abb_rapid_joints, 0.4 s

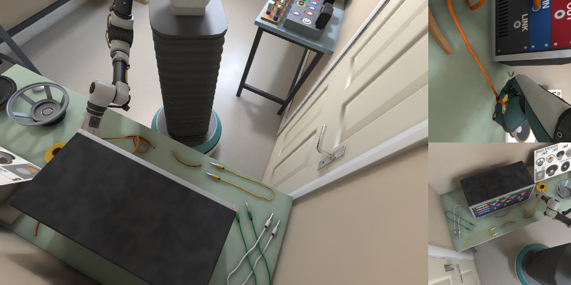R joints -3 19 89 -20 -47 -1, 437 -458 835, 5 -64 -77, 100 8 0, 3, tips 18 34 106, 18 58 108, 7 45 63, -10 42 57, -22 41 51. Torso joints 427. Base. Camera 892 -109 1632, -44 18 -88, 17 98 12
MoveAbsJ [-3.4,19.5,89.4,-20.3,-46.7,-0.9], vmax, fine, tool0;
g_MoveTo 2.7;
Set_thumb [17.6,33.9,106.0];
Set_index [18.3,58.1,107.8];
Set_middle [6.7,44.9,62.7];
Set_ring [-9.8,42.0,56.6];
Set_little [-21.6,41.4,51.3];
Set_torso [426.7];
Set_base [0.0,0.0,0.0];

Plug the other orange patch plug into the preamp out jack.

MoveAbsJ [6.1,21.0,87.9,-23.8,-54.6,2.2], vmax, fine, tool0;
g_MoveTo 0.0;
Set_thumb [18.6,45.9,101.0];
Set_index [20.3,46.1,101.8];
Set_middle [6.7,45.0,62.6];
Set_ring [-9.8,43.2,56.1];
Set_little [-21.0,40.7,51.7];
Set_base [0.1,-0.1,0.0];
